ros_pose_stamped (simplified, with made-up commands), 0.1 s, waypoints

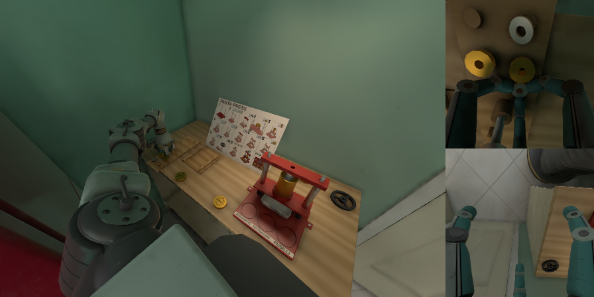R 399 -287 191, 0 0 -100, 37 93 0, 142, tips 0 -82 147, 71 41 147, -71 41 147. L 342 761 9, 0 0 -100, -64 77 0, 22, tips 0 20 132, 16 -9 132, -17 -10 132. Base. Head 44 39. Camera 86 60 595, 56 53 -64, 69 -72 0
right_pose: {position: {x: 0.3991, y: -0.2874, z: 0.1908}, orientation: {x: -0.189, y: -0.982, z: 0.001, w: 0.001}}
right_gripper: {position: 0.1421}
right_thumb: {thumb_x: 0.0000, thumb_y: -0.0818, thumb_z: 0.1467}
right_index: {index_x: 0.0707, index_y: 0.0408, index_z: 0.1467}
right_middle: {middle_x: -0.0707, middle_y: 0.0408, middle_z: 0.1467}
left_pose: {position: {x: 0.3417, y: 0.7614, z: 0.0086}, orientation: {x: 0.339, y: -0.941, z: -0.001, w: 0.002}}
left_gripper: {position: 0.0224}
left_thumb: {thumb_x: 0.0000, thumb_y: 0.0198, thumb_z: 0.1318}
left_index: {index_x: 0.0163, index_y: -0.0093, index_z: 0.1316}
left_middle: {middle_x: -0.0166, middle_y: -0.0095, middle_z: 0.1315}
base: {forward: 0.0000, left: 0.0000, turn_left: 0.000}
head: {pan: 0.761, tilt: 0.687}

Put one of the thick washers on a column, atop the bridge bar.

right_pose: {position: {x: 0.3990, y: -0.2879, z: 0.1908}, orientation: {x: -0.187, y: -0.982, z: 0.000, w: 0.002}}
left_pose: {position: {x: 0.3418, y: 0.7619, z: 0.0176}, orientation: {x: 0.333, y: -0.943, z: 0.000, w: 0.001}}
left_gripper: {position: 0.0050}
left_thumb: {thumb_x: 0.0000, thumb_y: 0.0171, thumb_z: 0.1312}
left_index: {index_x: 0.0137, index_y: -0.0081, index_z: 0.1302}
left_middle: {middle_x: -0.0130, middle_y: -0.0070, middle_z: 0.1300}
base: {forward: 0.0000, left: 0.0002, turn_left: 0.001}
head: {pan: 0.750, tilt: 0.689}
